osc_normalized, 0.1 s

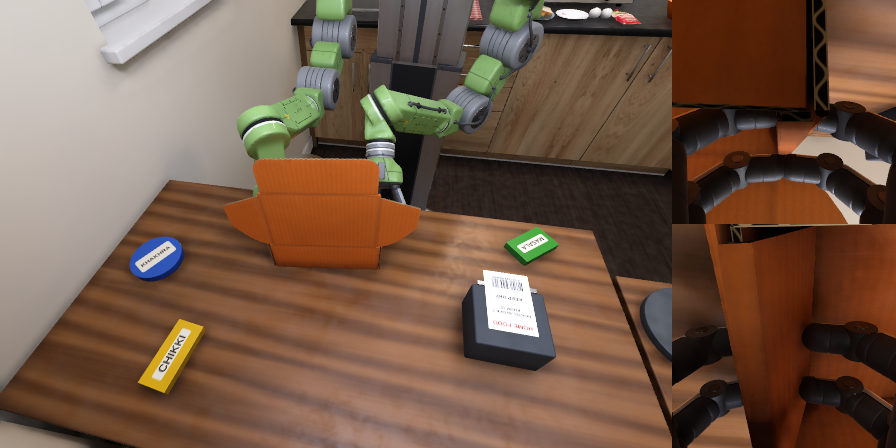R 567 -147 25, 11 4 -99, -29 96 0, 22, tips 18 -20 129, 18 18 129, -18 17 129, -18 -20 128. L 520 59 68, 71 22 -67, -30 95 -1, 5, tips 18 11 130, 18 -9 129, -18 -5 127, -18 6 128. Base. Camera 945 147 597, -59 -26 -76, -35 93 -4

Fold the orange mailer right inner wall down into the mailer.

[-0.001, -0.006, -0.013, 0.000, 0.000, 0.000, 0.89, 0.000, 0.007, -0.005, 0.000, -0.004, -0.006, 0.000, -0.010, -0.007, 0.000, 0.009, -0.007, -0.002, 0.001, 0.001, 0.000, 0.000, 0.000, 1.00, 0.000, 0.000, 0.000, 0.000, 0.000, 0.000, 0.000, 0.000, 0.000, 0.000, 0.000, 0.000, 0.000, 0.000, 0.000]
